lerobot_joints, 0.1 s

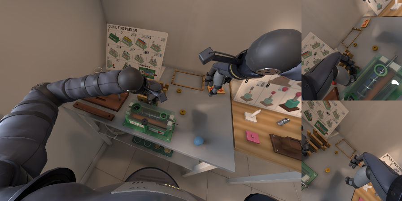R joints 113 55 -93 135 74 -89 83, 437 -180 241, -1 -1 -100, 100 -8 0, 36, tips 15 21 124, 24 73 125, 7 72 125, -10 40 66, -21 39 59. L joints 68 34 -71 127 48 -85 56, 449 30 123, 0 0 -100, -87 50 0, 19, tips 15 -29 124, 24 -62 125, 6 -63 125, -10 -43 56, -22 -42 51. Torso joints 688. Base. Head 6 52. Camera 125 8 542, 61 7 -79, 11 -99 0
{"right_j1.pos": 113.3, "right_j2.pos": 55.4, "right_j3.pos": -93.0, "right_j4.pos": 134.8, "right_j5.pos": 74.2, "right_j6.pos": -88.7, "right_j7.pos": 83.4, "right_grip.pos": 38, "right_thumb_x.pos": 15.0, "right_thumb_y.pos": 21.4, "right_thumb_z.pos": 124.2, "right_index_x.pos": 23.7, "right_index_y.pos": 72.6, "right_index_z.pos": 125.5, "right_middle_x.pos": 6.6, "right_middle_y.pos": 72.3, "right_middle_z.pos": 125.5, "right_ring_x.pos": -9.8, "right_ring_y.pos": 40.2, "right_ring_z.pos": 65.8, "right_little_x.pos": -21.0, "right_little_y.pos": 39.0, "right_little_z.pos": 59.5, "left_j1.pos": 68.4, "left_j2.pos": 33.8, "left_j3.pos": -71.3, "left_j4.pos": 126.6, "left_j5.pos": 48.0, "left_j6.pos": -85.0, "left_j7.pos": 55.6, "left_grip.pos": 20, "left_thumb_x.pos": 15.4, "left_thumb_y.pos": -28.6, "left_thumb_z.pos": 124.2, "left_index_x.pos": 24.2, "left_index_y.pos": -61.9, "left_index_z.pos": 125.5, "left_middle_x.pos": 5.6, "left_middle_y.pos": -63.0, "left_middle_z.pos": 125.1, "left_ring_x.pos": -10.0, "left_ring_y.pos": -43.2, "left_ring_z.pos": 55.7, "left_little_x.pos": -21.8, "left_little_y.pos": -41.6, "left_little_z.pos": 50.8, "t1.pos": 688.0, "forward.pos": 0.0, "left.pos": 0.0, "turn_left.pos": 0.0, "pan.pos": 6.3, "tilt.pos": 52.3}

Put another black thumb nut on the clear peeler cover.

{"right_j1.pos": 113.2, "right_j2.pos": 55.4, "right_j3.pos": -93.0, "right_j4.pos": 134.7, "right_j5.pos": 74.1, "right_j6.pos": -88.6, "right_j7.pos": 83.3, "right_grip.pos": 38, "right_thumb_x.pos": 15.0, "right_thumb_y.pos": 21.5, "right_thumb_z.pos": 124.2, "right_index_x.pos": 23.7, "right_index_y.pos": 72.6, "right_index_z.pos": 125.5, "right_middle_x.pos": 6.6, "right_middle_y.pos": 72.3, "right_middle_z.pos": 125.5, "right_ring_x.pos": -9.9, "right_ring_y.pos": 40.3, "right_ring_z.pos": 65.8, "right_little_x.pos": -20.7, "right_little_y.pos": 38.9, "right_little_z.pos": 59.4, "left_j1.pos": 67.6, "left_j2.pos": 34.0, "left_j3.pos": -71.7, "left_j4.pos": 126.3, "left_j5.pos": 47.0, "left_j6.pos": -84.3, "left_j7.pos": 55.5, "left_grip.pos": 4, "left_thumb_x.pos": 16.3, "left_thumb_y.pos": -42.6, "left_thumb_z.pos": 120.4, "left_index_x.pos": 22.8, "left_index_y.pos": -54.3, "left_index_z.pos": 123.3, "left_middle_x.pos": 5.6, "left_middle_y.pos": -56.9, "left_middle_z.pos": 122.6, "left_ring_x.pos": -10.2, "left_ring_y.pos": -43.5, "left_ring_z.pos": 55.6, "left_little_x.pos": -21.4, "left_little_y.pos": -41.6, "left_little_z.pos": 50.8, "t1.pos": 688.0, "forward.pos": -0.1, "left.pos": 0.0, "turn_left.pos": 0.0, "pan.pos": 6.3, "tilt.pos": 52.3}
